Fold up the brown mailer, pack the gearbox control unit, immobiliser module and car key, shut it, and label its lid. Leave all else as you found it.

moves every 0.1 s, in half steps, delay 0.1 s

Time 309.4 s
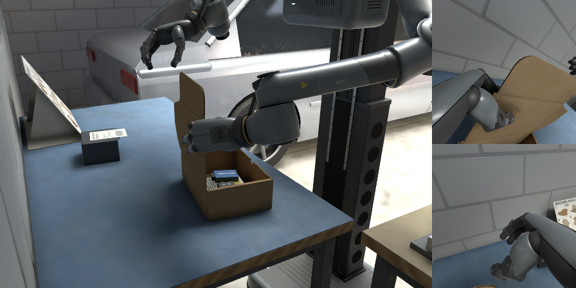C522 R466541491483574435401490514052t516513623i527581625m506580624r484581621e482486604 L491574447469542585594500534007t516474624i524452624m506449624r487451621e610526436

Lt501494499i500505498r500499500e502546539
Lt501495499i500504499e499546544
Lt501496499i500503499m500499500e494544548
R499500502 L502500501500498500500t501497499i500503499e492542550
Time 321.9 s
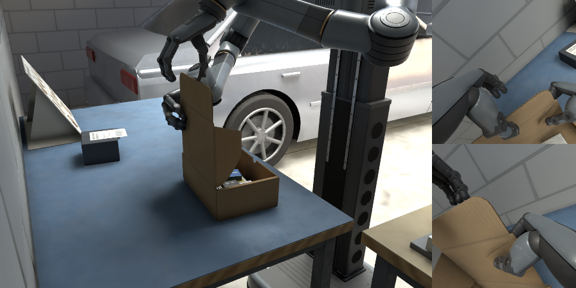C522 R481577479530541414406500467007t516525624i523547624m506550623r487549621e520544610 L484541465498600499594502535064t517494624i527414625m506413624r484413621e588522439

R498508501490500495500t501505499i500501500r500499500 L431506479492524515500
R498510501488500495500 L438522483492522515500
R498514501490500495500t501504499m500501500 L465542490
R500514500490502495500i500502501 L495554497499504504500
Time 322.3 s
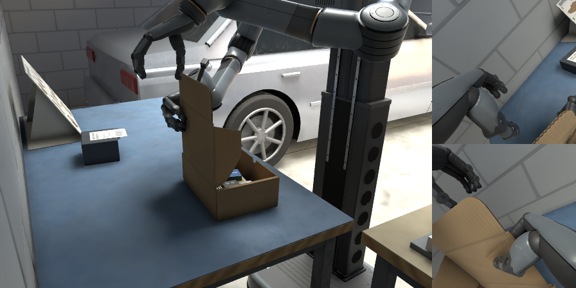C522 R481578478532533411406500466007t517525624i524547624m506550624r487548622e527548607 L470543461488599495597513519064t517494624i527414625m506413624r484413621e583519439

Rt499503499r500499499 L517534507
R501506502t499506499i500500499 L526504511
R498502501500500500500t499509499i500497499m500499500 L529490512
R498502501t499512498i500495498m500498499 L529494512
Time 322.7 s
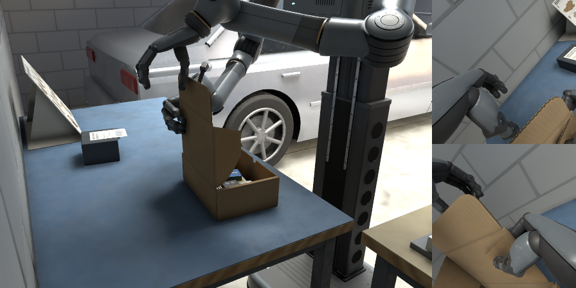C522 R481579478532529410406501467007t517526623i524548624m506551624r487549622e532550605 L473548463487599495597514518064t517494624i527414625m506413624r484413621e586523440

R498502501t499511498 L532496515
Rt499508498i500497499r500499500 L539500517e529502491
Ri500498499m500501500 L543508518501500496500
Rt500508498 L546516520502500493500
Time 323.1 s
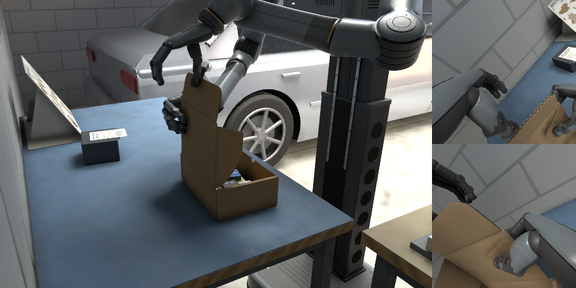C522 R482579479533529410406501466007t516525624i523547624m506549624r487550622e533550605 L481547466487599495597514518062t517491624i527414625m506413624r484413621e592524438

Rt500508498m500500501 L546524521502500493500t500503499
Ri500503501r500497499 L546532521503500495500t500506499
Rt502513498m500499500 L544540520503500495500t500508499
Rt503514498i500503501r500496498 L541546517504500493500t499510499
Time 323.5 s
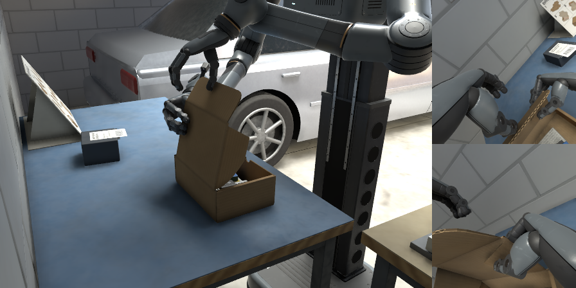C522 R482579479533529410406501466010t514520624i523543622m506550624r487551623e533551605 L491552470491600496598510519057t517487623i527414625m506413624r484413621e598526438

Rt504514498i500503501 L534550515505500490500t499512500
Rt504513499 L524550511505500488500t499513500
L519548509503500491500t499512500
Rt504511499i500505502m500501500 L517544507t500509500
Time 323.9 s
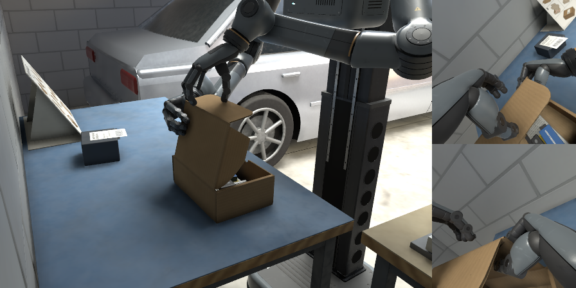C522 R482579478533529410406500466009t514521624i523543622m506549624r487552623e533551605 L498561473498600499598502519065t516495623i527414625m506413624r484413621e603528439

Rt503509499 L514536506t500505500
Rt503508499 L514536506498500501500t501495501i500504500m500501500r500504500
Ri500503501r500496498 L507526502t501489500i499507500m500502500r501506500
Rt504510499 Lt501488500i499509500
